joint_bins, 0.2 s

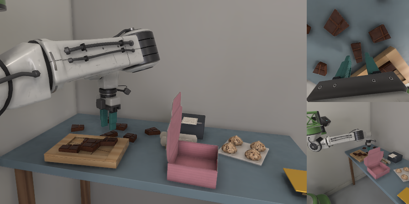R joints 33 97 -108 87 98 -73 -98, 937 17 54, 0 0 -100, -51 -86 0, 42. Torso joints 334. Camera 65 -319 402, 95 17 -26, 18 -98 3

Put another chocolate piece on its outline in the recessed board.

128 126 127 128 126 129 129 115 128
